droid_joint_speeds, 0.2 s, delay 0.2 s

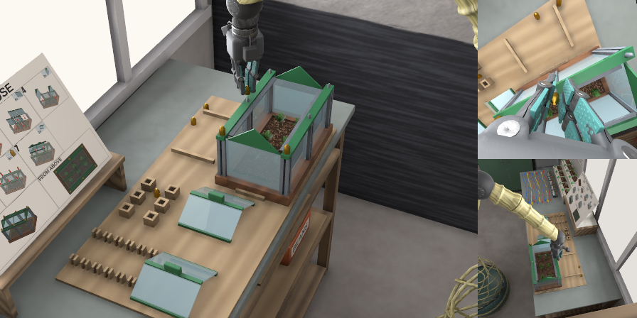R joints 142 11 -29 105 15 -38 31, 653 -544 214, 0 0 -100, -95 -31 0, 15. Torso joints 635. Camera 701 896 1188, -2 -76 -65, -100 3 -1

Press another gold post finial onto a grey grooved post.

[-0.01, 0.00, 0.00, -0.01, 0.00, 0.00, 0.00, 1.00, 0.000]
